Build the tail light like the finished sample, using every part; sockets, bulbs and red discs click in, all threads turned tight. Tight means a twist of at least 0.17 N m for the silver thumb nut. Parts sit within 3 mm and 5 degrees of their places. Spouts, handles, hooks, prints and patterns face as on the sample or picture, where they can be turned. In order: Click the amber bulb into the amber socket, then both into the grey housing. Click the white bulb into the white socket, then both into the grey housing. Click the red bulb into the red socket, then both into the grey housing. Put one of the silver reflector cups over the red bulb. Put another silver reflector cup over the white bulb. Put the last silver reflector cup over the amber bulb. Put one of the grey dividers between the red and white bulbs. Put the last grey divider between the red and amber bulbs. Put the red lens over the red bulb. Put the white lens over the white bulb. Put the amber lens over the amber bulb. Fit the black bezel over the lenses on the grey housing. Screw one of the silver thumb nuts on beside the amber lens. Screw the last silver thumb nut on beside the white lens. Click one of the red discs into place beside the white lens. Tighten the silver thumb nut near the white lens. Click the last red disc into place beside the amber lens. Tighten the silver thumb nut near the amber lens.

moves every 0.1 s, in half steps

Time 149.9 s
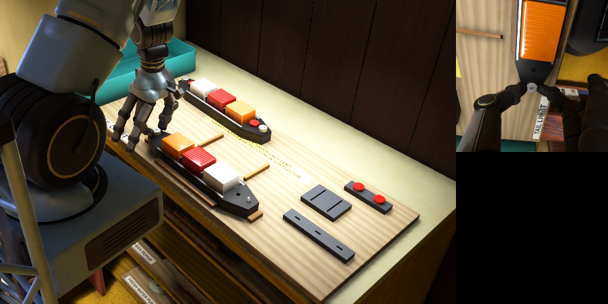C537 R457690527500600500426500433018t500478676i530609669m500520678r470608669e484520475

R498500499500606500500i500492505r500492505
R500500500500606500500i500492505r500492505
R500500500500606500500i500494503r500493504
R500500500500606500500
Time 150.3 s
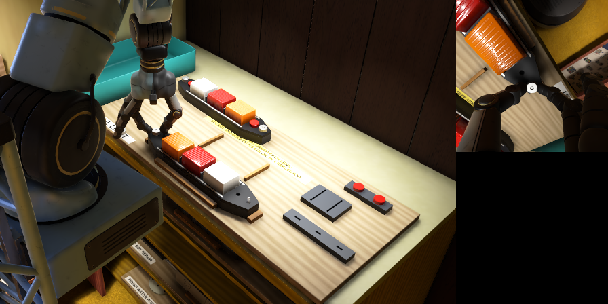C537 R457690527500600500400500503018t500478676i530600675m500520678r470599675e473517477

R500500500500606500500
R499500502500606500500i500497501
R499500502500606500500
R500500500500606500500
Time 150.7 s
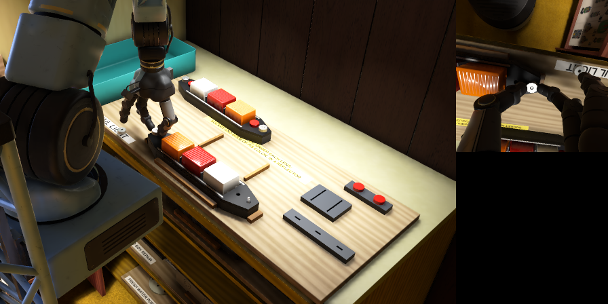C537 R457690527500600500430500572018t500478676i530596676m500520678r470597676e462515479

R500500500500606500500e446496510
R500500500502606501500
R500500500502606501500
R500500500500606500500
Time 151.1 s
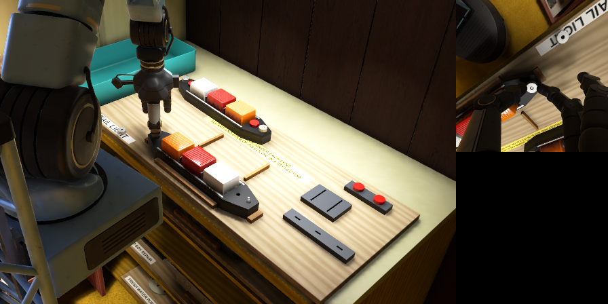C537 R457690527500600501491499600018t500478676i530596676m500520678r470597676e452514481

R499502502499606502500
R500502500500606500500
R500500500500606500500
R498500499500606500500
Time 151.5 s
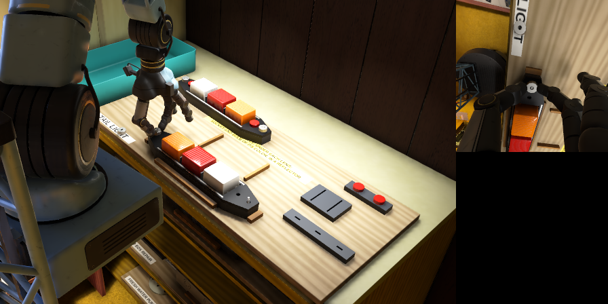C537 R457690528500600500570500571018t500478676i530596676m500520678r470597676e442515483

R498500499500606500500
R498500499500600500500t500507498i500499500m500490496
R498500499500582500500t500502499m500497499
R500500500500558500500t500499500i500501500m500499500
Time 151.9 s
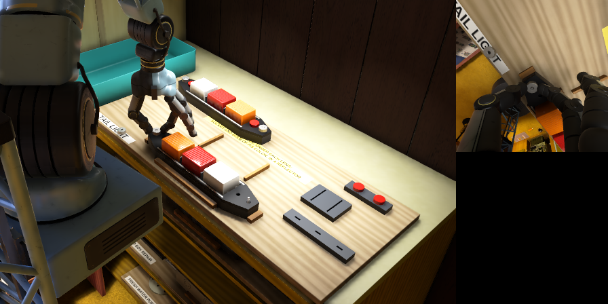C537 R457690528500600500600500508019t500479676i530595676m500521678r470597676e433516484

R500500500500530500500i500501500m500500499
Rt500498500m500500499
hold
Rt500496500m500502500
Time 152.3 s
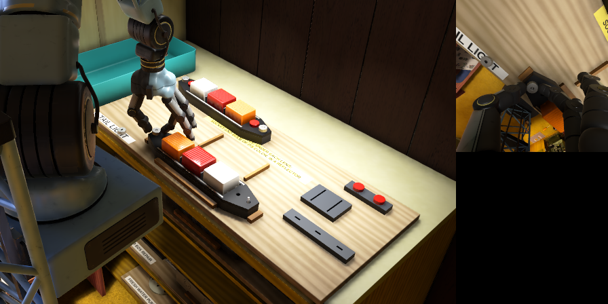C537 R457690528500600500600500495022t500477676i530596676m500522678r470597676e431517484

R501500498500496500500t500496500m500504500
R501500498500478500500
R501500498500456500500i500509495m500502500r500509495
R500500500500428500500i500517490r500516490
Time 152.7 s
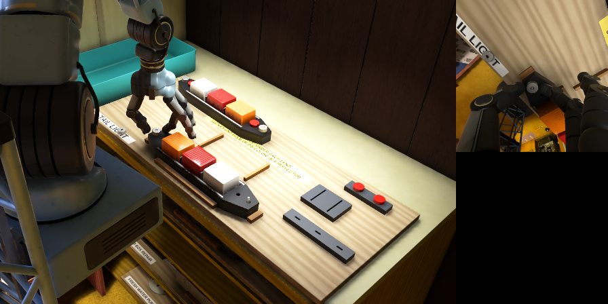C537 R457690527500600500599500510029t500473676i530598675m500526678r470599675e433516484

R502500501500406500500i500522486r500516490
R502500501500394500500i500518488r500516489
R500500500500392500500i500512491r500513490
R500498500500394500500i500506495r500509492
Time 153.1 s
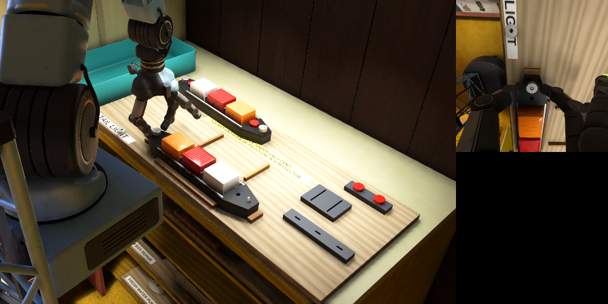C537 R457690528500600500574500567030t500473676i530620661m500526678r470617663e443515483

R500498500500394500500i500503497r500505495
R500500500500394500500i500502498r500503498
R501502498500394500500r500502499
R501500498500396500500e542500493
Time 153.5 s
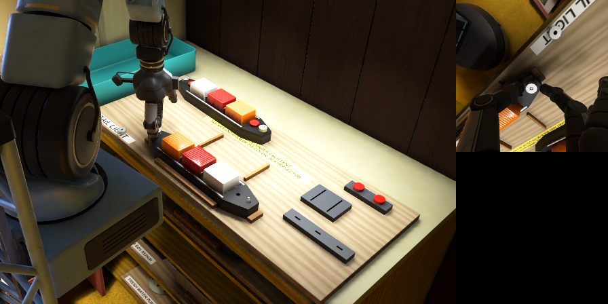C537 R457690528500600500497500600030t500473676i530624657m500526678r470625656e452515481

R501500498500396500500
R500500500500394500500
R500500500500394500500
R500500500500394500500
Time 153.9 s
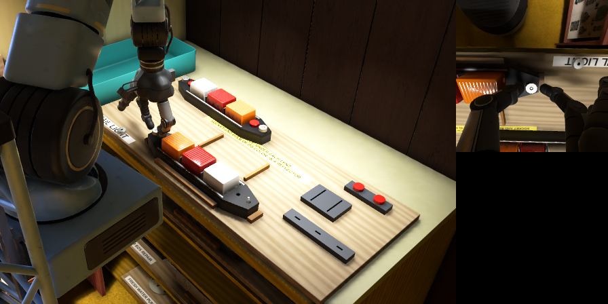C537 R457690528500600500428500569030t500473676i530624657m500526678r470625657e462515480

R501500498500394500500
R500500500500394500500
R502500501500396500500
R500500500500396500500
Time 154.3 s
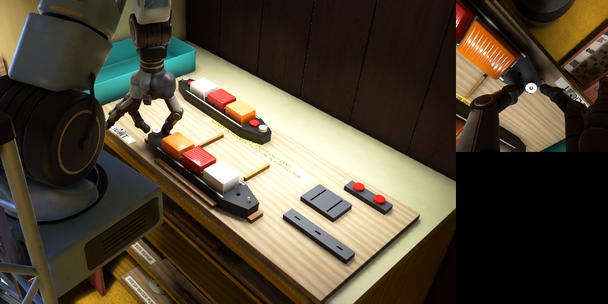C537 R457690528500600501400500499030t500473676i530624657m500526678r470625657e473517478

R501500498498394499500t500501500m500499500
R501500498500394500500t500505500m500495500
R500500500500398500500m500492500
R501502498500416500500t500505500m500496500
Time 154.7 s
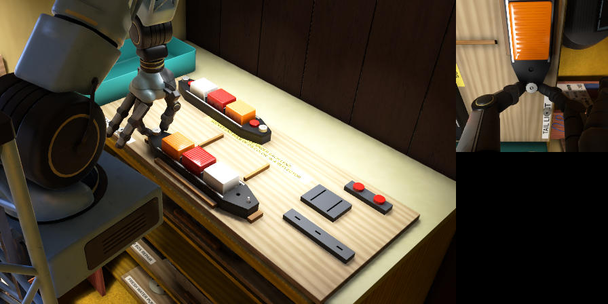C537 R457690527500600500428500430023t500475676i530624657m500522678r470624657e485521475

R500500500500438500500t500499500m500495500
R500500500500468500500t500502499m500496499
R500500500500490500500t500506498i500495505m500491497r500497503
R500500500t500510496i500493506m500486494r500493506
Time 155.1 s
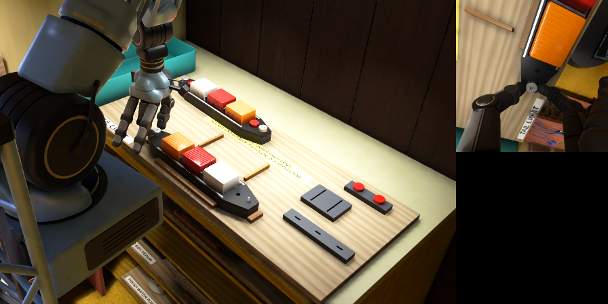C537 R457690527500600500451500413021t500476676i530624657m500520678r470624657e489523474

Ri500493506r500491508
R500500500500504500500t500509497i500492506m500486495r500492506
R500500500500522500500i500492506r500492506
R500500500500544500500i500492506r500494505
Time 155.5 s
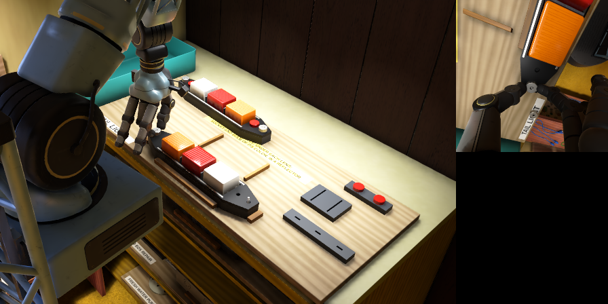C537 R457690527500600500449500414018t500478675i530615665m500519678r470613667e488522475

R500500500500572500500i500492505m500486495e455482509
R500500500500594500500i500492505r500499500
R498500499500606500500i500494504r500498501
R500500500500608500500i500494503r500495503
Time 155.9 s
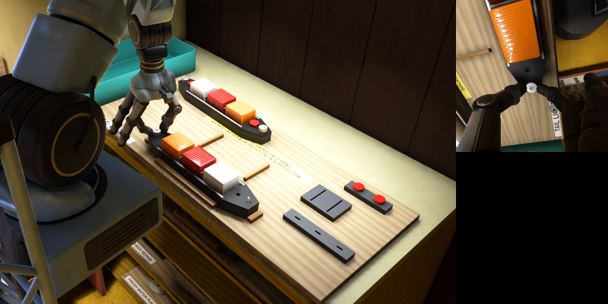C537 R457690528500600500407500463018t500477675i530605672m500519678r470607670e478519477

R500500500500606500500i500496502r500494503
R500500500500606500500
R500500500502606501500i500497501r500496502
R500500500502606501500r500495502
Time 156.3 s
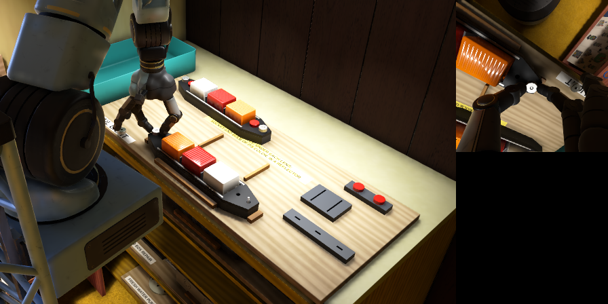C537 R457690528500600500408500539018t500478675i530600674m500519678r470601673e467516479

R500500500499606502500i500496501r500495502
R500500500499606502500i500496502r500496502
R500500500500606500500r500497501
R498500499500606500500
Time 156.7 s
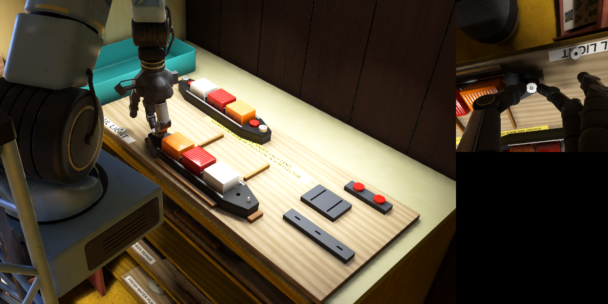C537 R457690528500600500461500592018t500477675i530595676m500519678r470596676e457515480

R498500499500606500500
R500500500500606500500
R498500499500606500500
R498500499500606500500
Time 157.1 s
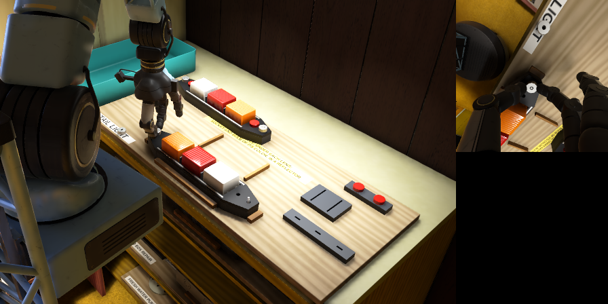C537 R457690528500600500527500596018t500477675i530595677m500519678r470594676e448515482

R498500499502606501500
R498500499502606501500
R498500499500606500500
R497500501499602502500t500507498m500489496e443508509
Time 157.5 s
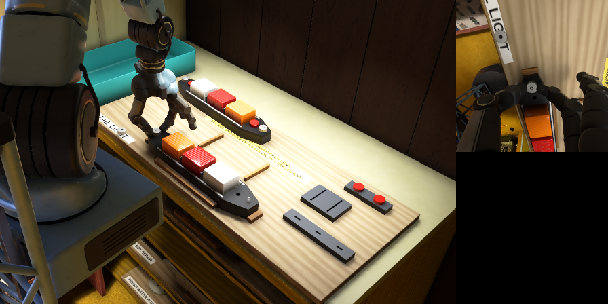C537 R458690527500600501587500550018t500478675i530595677m500519678r470594676e438516483

R497500501500584500500t500502500m500496499
R497500501500562500500t500499500m500500499
R500500500500532500500m500500499
R500500500500510500500t500498500m500500499
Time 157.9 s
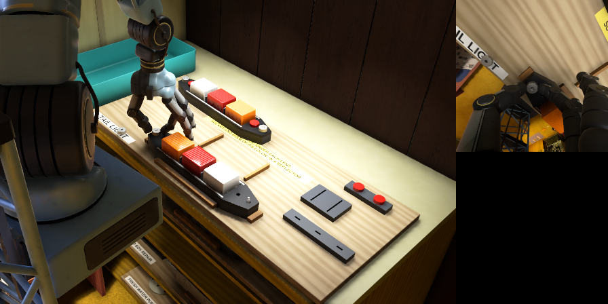C537 R457690528500600500600500496021t500477675i530595677m500522678r470594676e430517484

Rt500498500
Rt500496500m500502500
R501500498500496500500t500497500m500502500
R501500498500478500500t500499500m500502500
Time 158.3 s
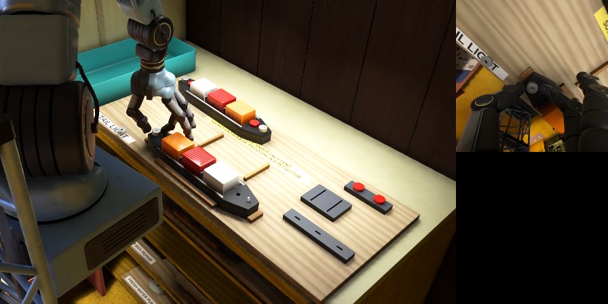C537 R457690528500600500600500496026t500474676i530595677m500523678r470594676e430517484

R501500498500456500500i500506497m500502500r500506498
R500500500500426500500t500499500i500517491r500517491
R500500500500404500500i500519489r500520489
R500500500500394500500i500516490r500519487
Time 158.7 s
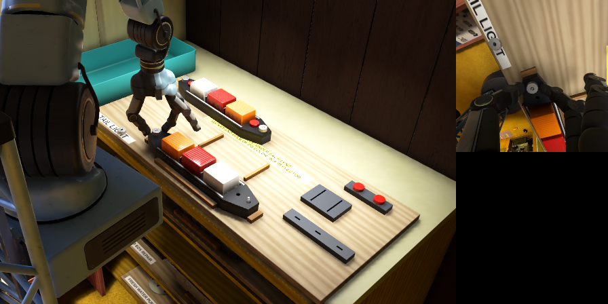C537 R457690528500600500590500543029t500473676i530609669m500525678r470609669e437516484

R500500500500394500500i500513490r500513490
R500498500500394500500i500510491r500505496
R502498501500394500500i500507494r500505496
R500500500500394500500i500505496r500505496
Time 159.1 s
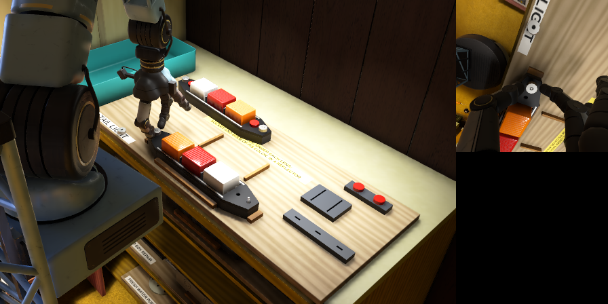C537 R457690528500600500535500594029t500473676i530622659m500525678r470620662e447515482

R500500500500394500500r500505496
R500500500500396500500
R501500498500396500500r500503497
R501500498500394500500
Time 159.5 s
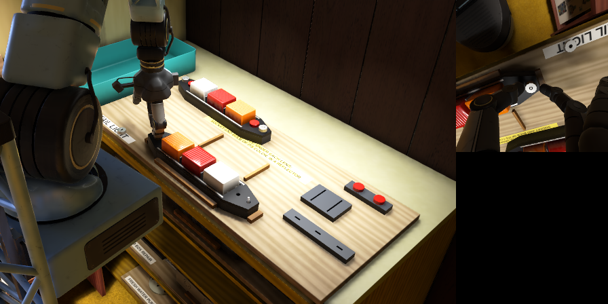C537 R457690528500600500460500592029t500473676i530625657m500525678r470624658e457515481

R501500498500394500500r500501499
R500500500500394500500
R500500500500394500500
R500500500500396500500
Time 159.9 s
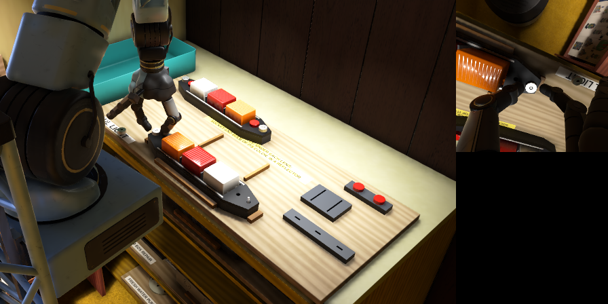C537 R457690528500600500407500537029t500473676i530625657m500525678r470625657e468516479

R501500498500396500500
R501502498500394500500
R501502498500394500500t500501500m500499500
R502500501500394500500t500505500m500495500
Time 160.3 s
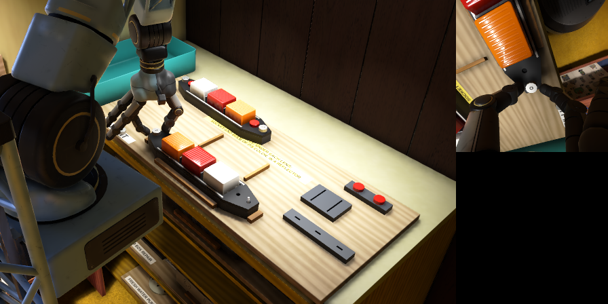C537 R457690527500600500408500462029t500473676i530625657m500525678r470625657e479519477

R500500500500398500500t500508500m500492500
R500500500500416500500t500501500m500498500
R501500498500440500500t500504499i500498502m500494498r500497503
R501500498500468500500t500507497i500494505m500488495r500493506
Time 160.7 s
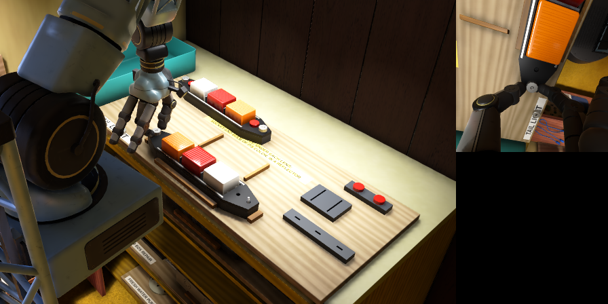C537 R457690528500600500447500415022t500476676i530624657m500522678r470625657e489522474

R501500498500488500500t500509497i500491508m500486495r500493506
R500500500i500492507r500492506
Rt500509497i500492506m500487495r500492506
R500500500500506500500i500492506r500492506
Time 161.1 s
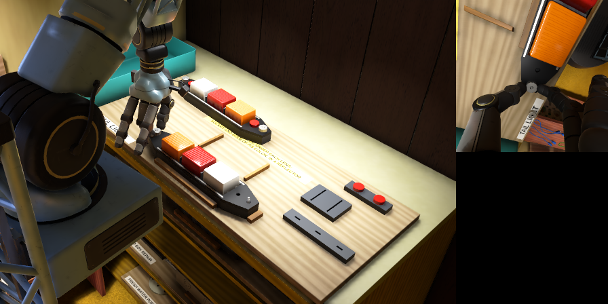C537 R457690527500600500452500412019t500477675i530616664m500520677r470616664e490523474

R500500500500522500500r500492505
R500500500500544500500i500498501r500492505
R500500500500574500500r500492505
R500500500500596500500r500492505
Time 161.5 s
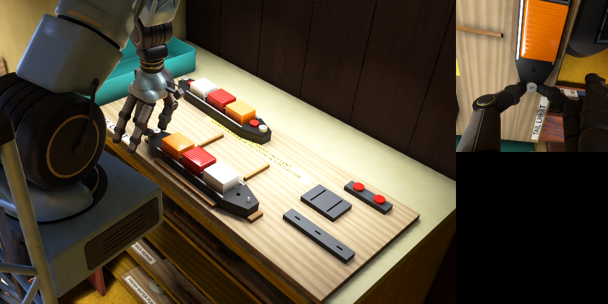C537 R457690528500600500434500425019t500477675i530608670m500520677r470606671e485521475

R500500500500604500500i500497502m500487496
R500500500500606500500i500495503e438482512
R500500500500606500500
R498498499500606500500
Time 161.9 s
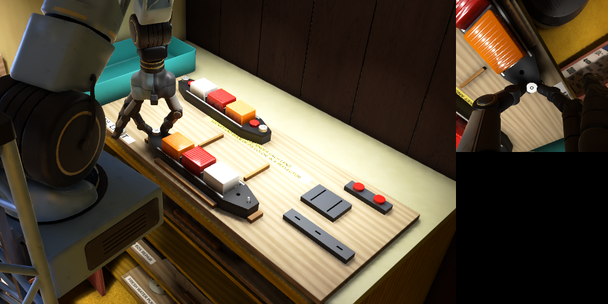C537 R457690528500600500400500501019t500477675i530604673m500520677r470600675e473517478

R500500500500606500500
R500500500500606500500i500498501
R500500500500606500500
R500500500502606501500
